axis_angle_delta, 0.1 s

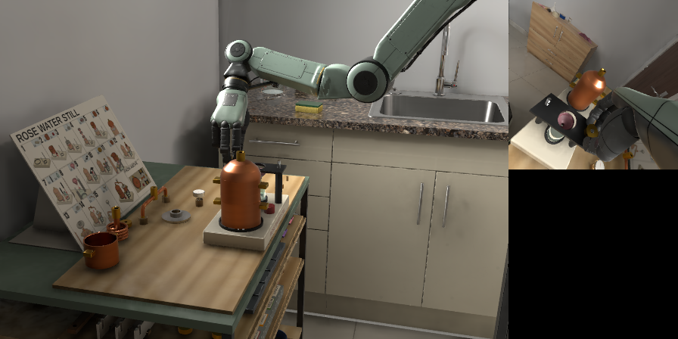R 627 23 1016, 0 0 -100, 0 100 0, 21, tips 19 36 148, 31 77 149, 8 76 149, -13 49 77. Base. Camera 222 1445 1504, 23 -91 -33, -97 -24 1

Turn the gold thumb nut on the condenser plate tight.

position: 0.0 0.1 0.0; rotation: 0.00 0.00 -1.00 21.0; gripper: 0.6; thumb: 0.2 1.3 -0.4; index: -0.1 -0.7 -0.2; middle: 0.0 -0.5 -0.2; ring: 0.0 0.0 -0.3
base: 0.0 0.0 0.0
